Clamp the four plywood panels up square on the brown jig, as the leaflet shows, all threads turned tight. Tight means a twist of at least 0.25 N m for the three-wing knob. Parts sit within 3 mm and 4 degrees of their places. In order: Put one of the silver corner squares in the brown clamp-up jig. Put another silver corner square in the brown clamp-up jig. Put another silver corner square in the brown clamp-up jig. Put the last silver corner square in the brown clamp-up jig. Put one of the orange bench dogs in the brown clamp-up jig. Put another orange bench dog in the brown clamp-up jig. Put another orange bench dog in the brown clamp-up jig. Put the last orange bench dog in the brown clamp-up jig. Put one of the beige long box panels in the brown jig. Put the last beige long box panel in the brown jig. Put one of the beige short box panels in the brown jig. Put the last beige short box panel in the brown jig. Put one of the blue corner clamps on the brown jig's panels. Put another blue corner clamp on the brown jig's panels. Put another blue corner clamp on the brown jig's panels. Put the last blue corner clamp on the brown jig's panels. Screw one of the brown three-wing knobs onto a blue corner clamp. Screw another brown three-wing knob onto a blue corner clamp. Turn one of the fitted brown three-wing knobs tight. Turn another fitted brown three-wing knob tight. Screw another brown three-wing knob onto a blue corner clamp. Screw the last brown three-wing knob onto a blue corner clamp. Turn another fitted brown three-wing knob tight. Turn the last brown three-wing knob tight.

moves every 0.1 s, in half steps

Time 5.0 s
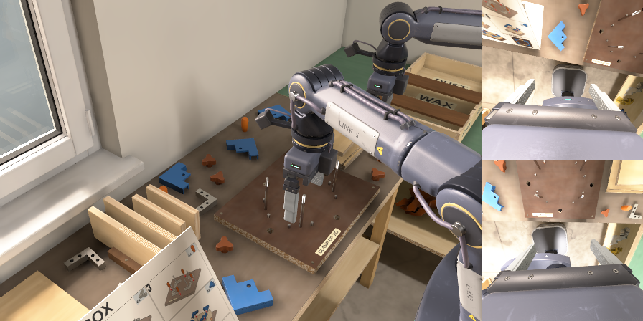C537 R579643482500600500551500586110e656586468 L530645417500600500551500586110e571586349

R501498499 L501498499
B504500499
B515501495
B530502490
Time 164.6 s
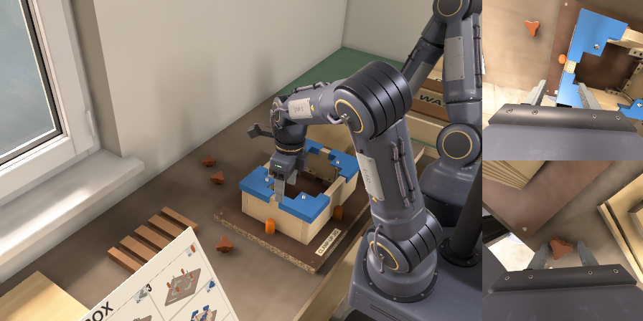C537 R606726536500600500468500595057e634594538 L526686470500600500543500590058e550586407

L418512480500464500500
L418524480500466500500
L420528481500466500500
L421534482499466502500
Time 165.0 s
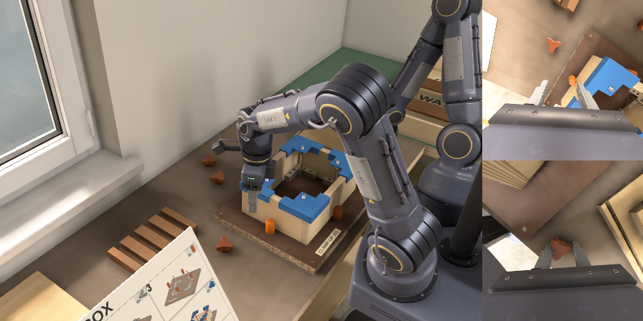C537 R606726536500600500468500595039e633594538 L508692466500600500518500598057e544589411

L426540483499468502500
L430550484500470500500
R501496498 L438556487502474501500
R501482498 L455556490500482503500
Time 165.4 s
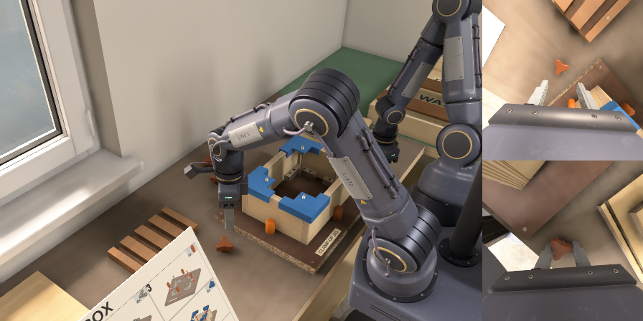C537 R606725536500600500468500595039e634594538 L493703463500600500497500600057e535594418

R501462498500498500500 L473550493500490503500
R498440496500496500500 L489538495500494500500
R493422492500492500500 L498524496
R484416488500482500500 L501512498
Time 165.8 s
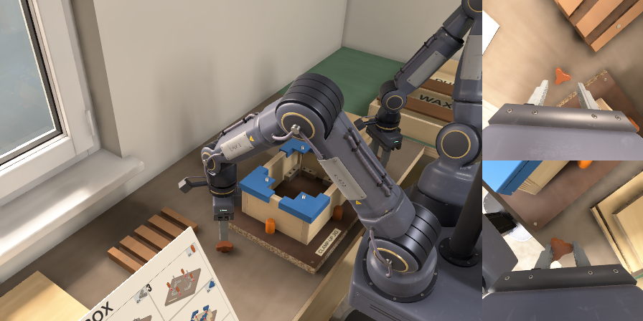C537 R604711535500600501463499593039e646589529 L490711462500600500493501600057e530598421

R476414485500474500500
R467422478498464499500
R457428474497454500500
R446436468499444502500 L500498500
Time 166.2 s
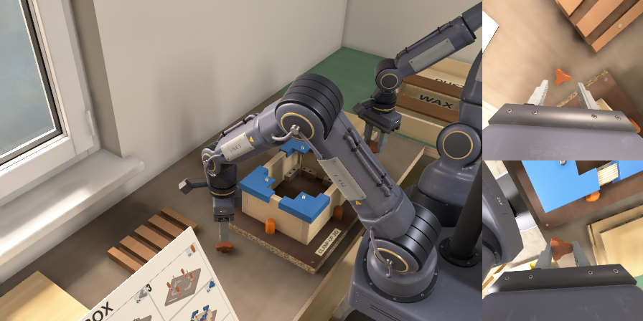C537 R597696531500600500441500581039e656586519 L490711462500600500493501600057e529598422

R440448464500438500500
R435458460500432500500
R430464457500426500500
R429472455500424500500
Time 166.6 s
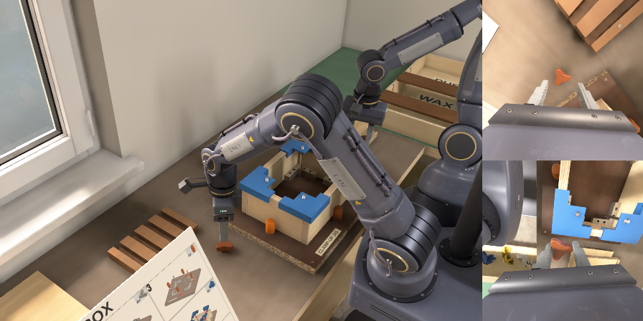C537 R583686522500600500409500541039e650586523 L490711462500600500493500600057e529598422

R430478457499424502500
R438490462499434502500
R452504470500448500500
R471514482500470500500
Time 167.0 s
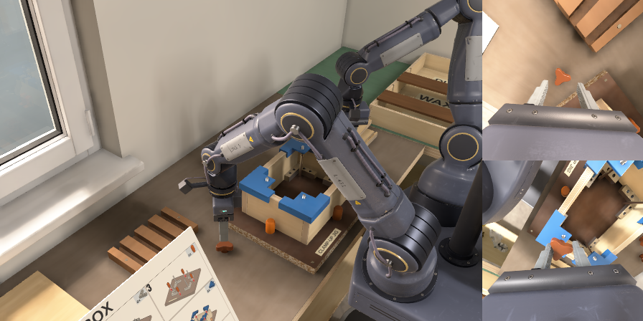C537 R569684514501600500400501492039e637588529 L490711462500600500493500600057e530598422

R489518492499488502500
R500512497499496502500
hold
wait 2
R502500501
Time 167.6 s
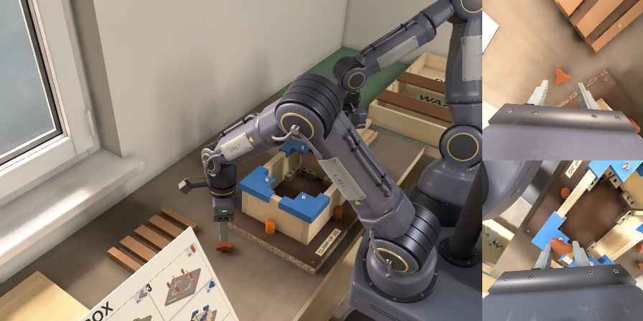C537 R568687513500600499401500486039e634589530 L490711462500600500493500600057e530598422

R502504501502500501500
R502508501
R502510501
R502510501
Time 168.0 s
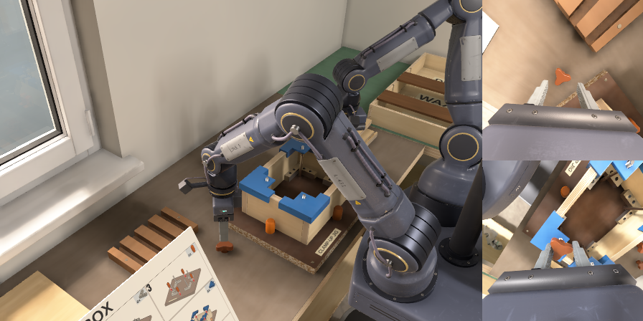C537 R568688514500600500401500486039e633589530 L490711462500600500493500600057e530598422

R503510500
R503508500
R503508500
R503510500
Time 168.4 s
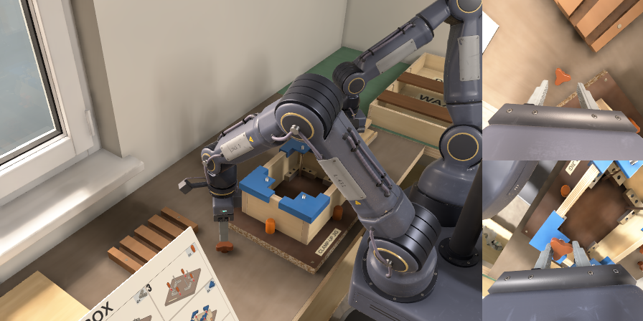C537 R568690514500600500401500486039e632590531 L490711462500600500493500600057e529598422

R501510498
R500508500
R502508501
R503506500
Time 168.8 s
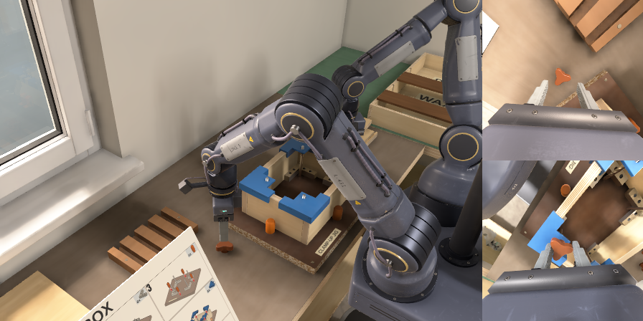C537 R568693514500600500401500486039e631590531 L490711462500600500493500600057e530598422

hold
R502498501
hold
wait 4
L503512500
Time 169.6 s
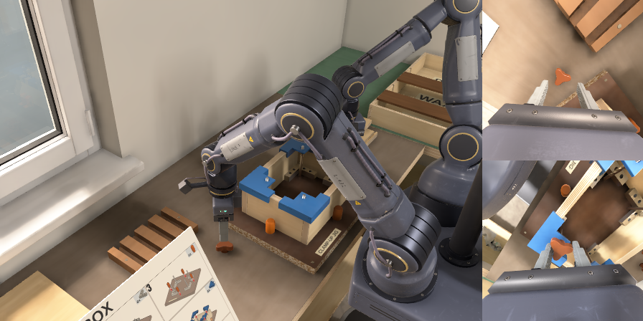C537 R568693514500600500401500486039e631590531 L490712462500600500493500600057e529598422

L503526502
L503536502
L503542500502500501500
L503542500
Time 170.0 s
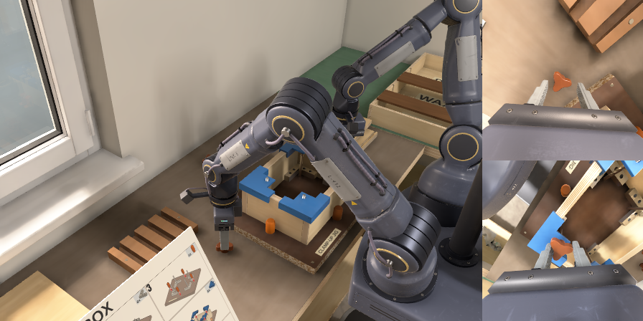C537 R568693514500600500401500486039e631590531 L491720462500600500493500600057e526602425

L502536501
L500528500
L501520498
hold
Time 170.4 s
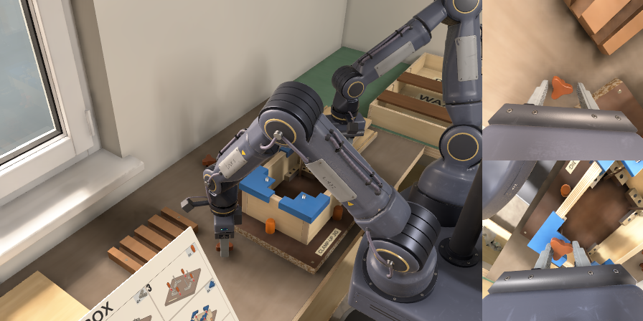C537 R568693514500600500401500486039e631590531 L491726462500600500493500600057e523605427

hold
hold
L502500501500500500467
hold
hold
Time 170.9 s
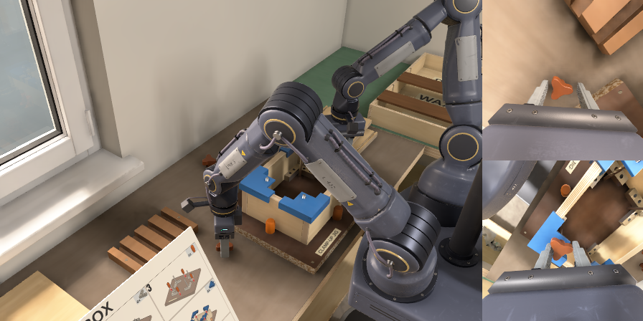C537 R568693514500600500401500486039e631590531 L491726463500600500493500600057e523605428

hold
hold
hold
hold
hold
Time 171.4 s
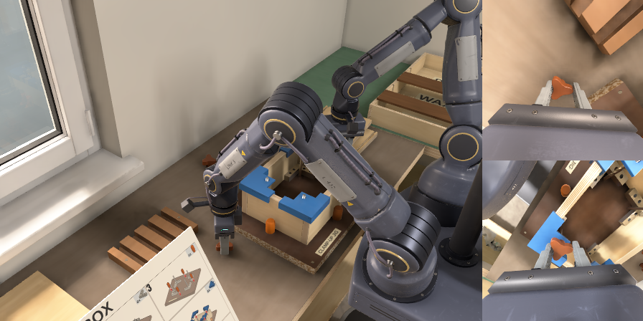C537 R568693514500600500401500486039e631590531 L491726463500600500493500600039e523605428

L501488498
L501472498
L503450502500498500500
L506430505500496500500
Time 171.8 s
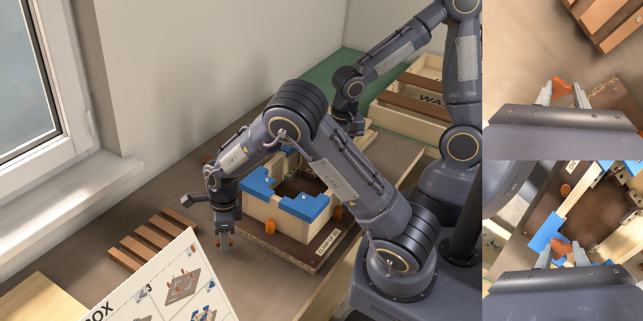C537 R568693514500600500401500486039e631590531 L491721463500600500492500600039e526602425

L510416510500494500500
L515414516500492500500
L522418524500488500500
L529422531500484500500
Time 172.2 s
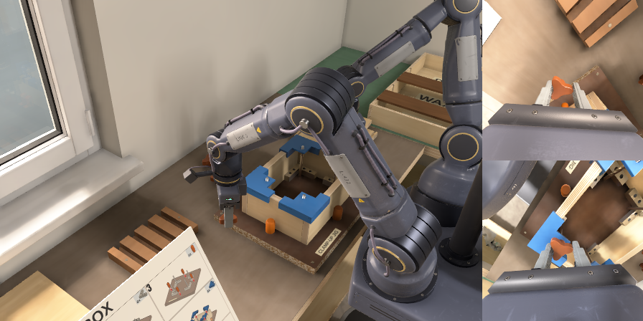C537 R568693514500600500401500486039e631590532 L493705465500600501487499599039e535594421

L537430542500478500500
L542440548498474499500
L547448554498472499500
L551460559500470500500
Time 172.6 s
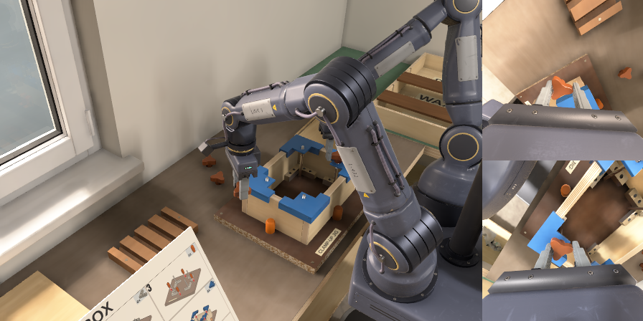C537 R568693514500600500401500486039e631590532 L502689476500600500468500595039e542590422

L554466564500468500500
L557472564500466500500
L552484558502468501500
L543498549500474500500
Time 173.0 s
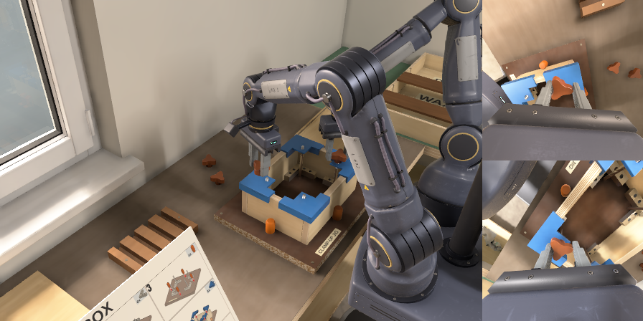C537 R568693514500600500401500486039e631590531 L513684489500600500448500585039e547589429

L530508534500482500500
L515518516
L506516502
hold
